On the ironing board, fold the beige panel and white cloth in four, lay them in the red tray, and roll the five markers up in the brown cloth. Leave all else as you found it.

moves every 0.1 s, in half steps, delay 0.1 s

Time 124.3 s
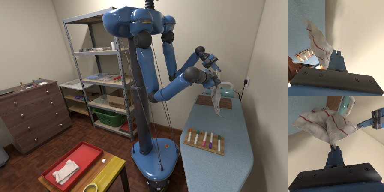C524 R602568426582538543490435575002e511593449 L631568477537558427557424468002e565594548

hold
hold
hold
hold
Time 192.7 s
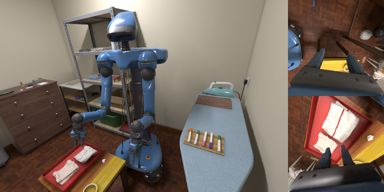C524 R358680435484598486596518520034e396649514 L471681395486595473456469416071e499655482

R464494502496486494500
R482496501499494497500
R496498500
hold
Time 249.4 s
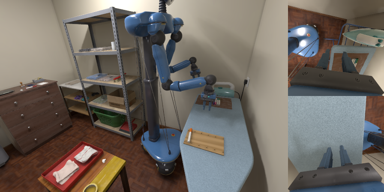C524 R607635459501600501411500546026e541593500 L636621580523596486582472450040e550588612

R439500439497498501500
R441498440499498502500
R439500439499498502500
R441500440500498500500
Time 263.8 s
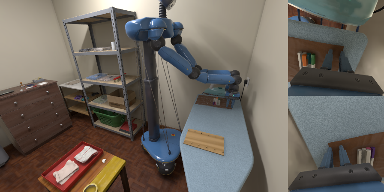C524 R669649486498600501414498550023e593572498 L690649522498600501587502450024e626585569

R500506500
hold
hold
hold
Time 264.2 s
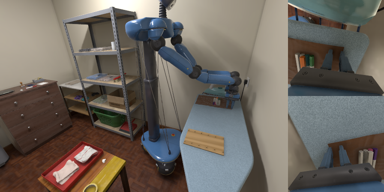C524 R669650486498600501414498550023e594572498 L690650522498600501587502450024e627584569

hold
hold
hold
L498498499
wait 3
L500502500
R498502499 L500504500
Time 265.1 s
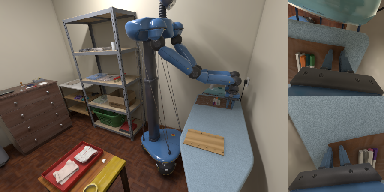C524 R669650486498600501414498550023e594572498 L689650522498600501587502450024e626585569

R498506499 L500504500
R500508500 L497506501
hold
L500506500
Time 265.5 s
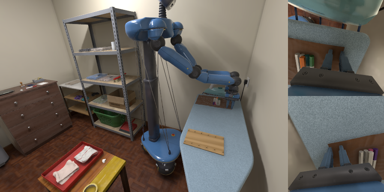C524 R669651486499600501414498550023e594571498 L689651522499600501587502450025e626584569

R498508499499500502496 L500508500502500501496
R497506501
R497506501501500503496 L500508500499500502500
R498506499501500503505
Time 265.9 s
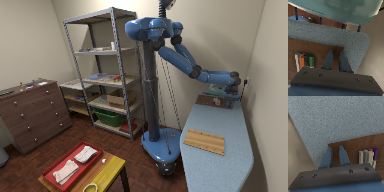C524 R669651486499600501414499550019e594571498 L689651522499600501587501450020e626585569

R497508501501500503510 L497506501
hold
R495508502502500501496 L497506501502500501493
R495508502500500500490 L497506503
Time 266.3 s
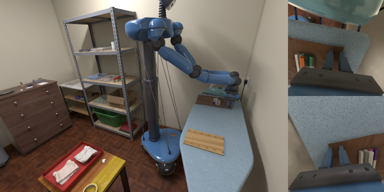C524 R669651486498600501414498550028e594571498 L689651522499600501587501450015e626585569

R496508500 L494506504501500503497
R495506502
R492506503501500503490 L494508504501500503497
R491508505501500503496 L491508505
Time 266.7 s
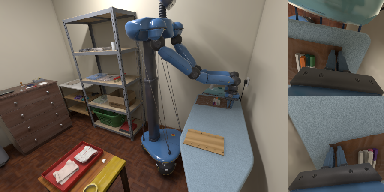C524 R669651486499600500414499550010e593573499 L689651522499600501587502450007e626585569

R491508505 L491508507502500501497
R489508504501500503497 L491508507
R489508504
R491508505 L493508506
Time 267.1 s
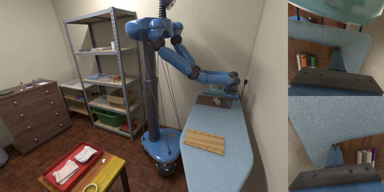C524 R668651487499600501414499550002e592574499 L688651522499600501587501450000e625586570

R491508505 L491506505
L491506505
R492508503 L494508504
R492510503
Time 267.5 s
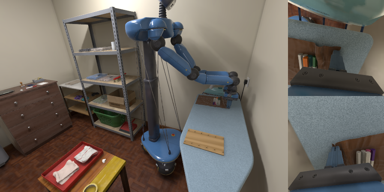C524 R667651487499600501414499550002e591575499 L687651523499600501587501450000e624587570

hold
hold
L497506503501500503507
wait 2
L499506502
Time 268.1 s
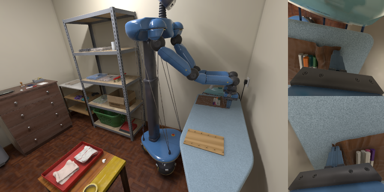C524 R667651487499600500414499550002e591575499 L687651523498600501587502450001e624587570

L502506501500500500506
L504504500
L504506500500500500504
L505506498
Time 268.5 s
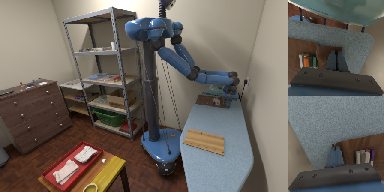C524 R667651487499600500414499550002e591575499 L687651523498600501586502450010e624587570

L505504498500500500506
L507504499
L507506499500500500505
hold
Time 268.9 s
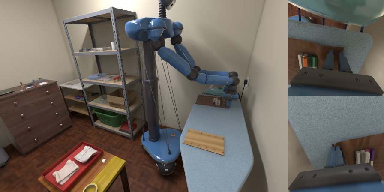C524 R667651487499600501414499550002e591575499 L688651523498600501586502450023e625586570

L504504500500500500505
L505504498
L505504498
L504504500
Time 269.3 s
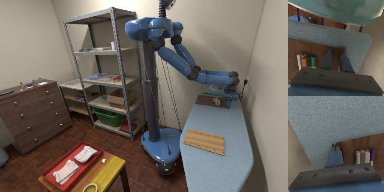C524 R667651487499600501414499550002e591575499 L688651523499600501586502450028e625586570

L504506500
hold
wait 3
L502508501500500500500
hold
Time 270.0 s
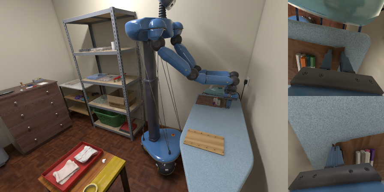C524 R667651487499600501414499550002e591575499 L689651522499600501586501450028e626585569

hold
L502510501500500500500
hold
L501508503500500500495
hold
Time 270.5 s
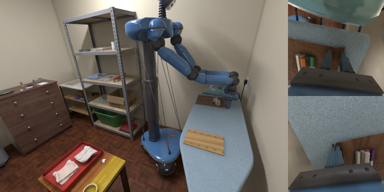C524 R667651487499600501414499550002e591575499 L689651522499600500586501450028e625586570

L502508501502500501494
L500510500
hold
L498510504
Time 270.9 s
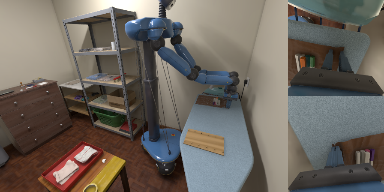C524 R667651487499600501414499550002e591575499 L689651522500600500586500450022e625586569

L498510504499500502497
L497510503
L496510505502500501495
L494510504
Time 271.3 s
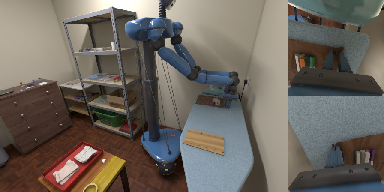C524 R667651487499600501414499550002e591575499 L689651522500600499586500450020e625586570

L494510504501500503495
L493510506
L493510506501500503497
hold
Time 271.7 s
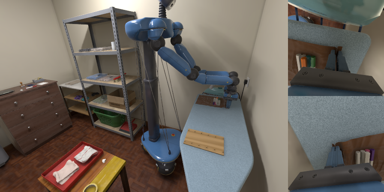C524 R667651487499600501414499550002e591575499 L688651523500600500586500450011e624586570

L494510504502500501497
L493510506
hold
L493510506
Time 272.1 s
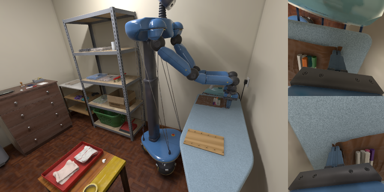C524 R667651487499600501414499550002e591575499 L688651523501600500586499450002e624587571

hold
L493510506
hold
hold
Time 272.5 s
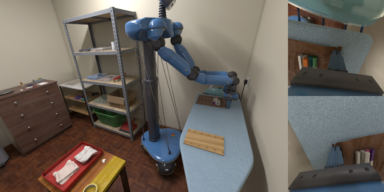C524 R667651487499600501414499550002e591575499 L687651523501600500586499450002e623588571

hold
hold
R496502500499500497500 L496502505500500500500
R492492503496500494500 L493492506497500497500
R488480503493500491500 L493478506495500491500
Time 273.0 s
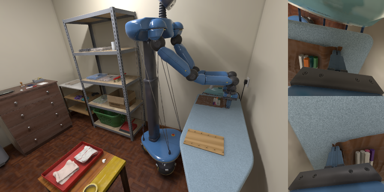C524 R667650487500600500413500550002e590576500 L687650524501600499586499450002e622588571

R487470505491500485500 L491468507492500488500
R483466508490500483500 L488466508489500484500
R483466510489500480500 L487468510489500480500
R483470508487500479500 L485470509488500477500
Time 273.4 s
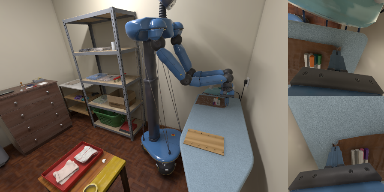C524 R663643489514599492415516549002e576588504 L684643525513599492585484450002e613595578

R483474510485500478500 L483474510488500477500
R482480512485500478500 L482480512487500479500
R480484511488500477500 L479484513487500479500
R477486512488500477500 L477486514488500477500
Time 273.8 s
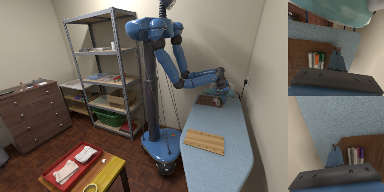C524 R659638491530594482419535547002e563596507 L680638528529594482581466453002e601600586

R475488513487500479500 L477488514488500477500
R474492515487500479500 L474490515487500479500
R476496516487500479500 L474494515487500479500
R476500516486500477500 L476500516486498477500
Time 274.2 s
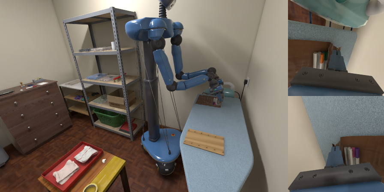C524 R654636494543587475425550543002e552600509 L675636531543587475575451456002e592603594

R475504513486500477500 L476506516486500477500
R472510514487500479500 L474510515488500477500
R474514515487500479500 L474512515488500477500
R474516515487500479500 L474516515487500479500
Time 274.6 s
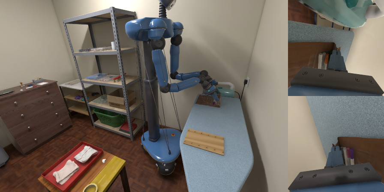C524 R649637497557575467435566538002e538603511 L670637534557575467565434462002e579603605

R477518514489500480500 L477518514488500482500
R479522513490498483500 L479522513490500483500
R480526511492498483500 L482526512490500483500
R485522509493500486500 L485522509493500486500
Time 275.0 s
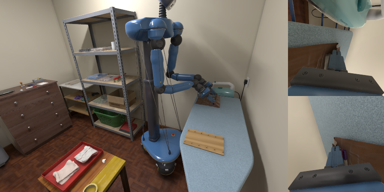C524 R643643501568562461446579531002e524603510 L664642537568562460554422469002e567601616

R491516507495500491500 L489516506495500491500
R495508502
L499502502
hold
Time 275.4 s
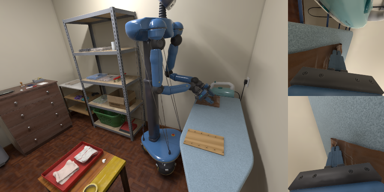C524 R642645502571558460449581529002e522603509 L663645538570558459551419471002e565601618

L500500500
R500500500
hold
hold
hold
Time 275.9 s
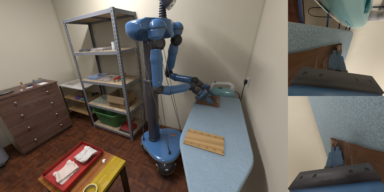C524 R642645502571558460449581529002e522603509 L663645538570559459551419471002e565601618

hold
hold
hold
hold
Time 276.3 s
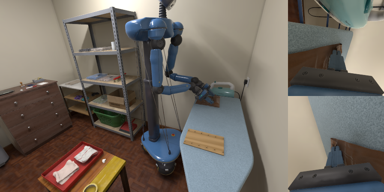C524 R642645502571558460449581529002e522603509 L663645538570559459551419471002e565601618

hold
hold
hold
hold
